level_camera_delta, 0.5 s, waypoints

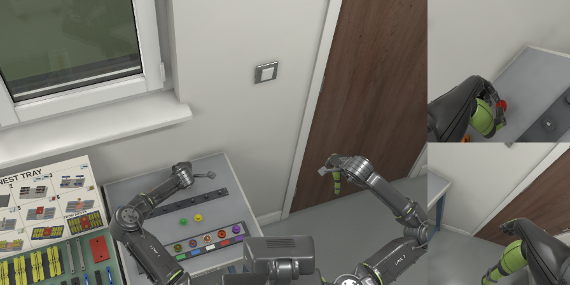R 415 1368 932, 0 100 0, -8 0 100, 96, tips 15 -12 123, 21 106 124, 4 106 125, -13 107 122, -28 104 102. L -97 1576 1056, 0 100 5, 10 5 -99, 3, tips 18 -33 107, 19 -57 108, 7 -44 70, -10 -40 62, -21 -39 56. Base. Camera 2406, 0 78 62, 100 0 0

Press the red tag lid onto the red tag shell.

R500500499500500500500 L557473405500488500497t500498499i500504498m500500499r500499499l500499500 B500500500
